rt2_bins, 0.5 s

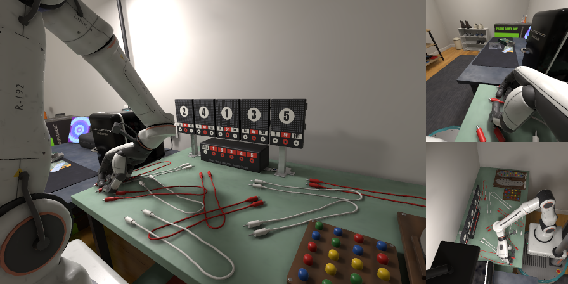R 309 275 778, -55 9 -83, 16 99 1, 2, tips 25 49 153, 26 84 156, 9 62 106, -14 57 94, -31 55 85. Base. Camera 47 -379 1097, 77 58 -28, 59 -81 -6

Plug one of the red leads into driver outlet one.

0 128 128 128 128 128 128 255 128 132 128 128 124 128 128 128 128 128 128 128 128 128 128 128 128 128
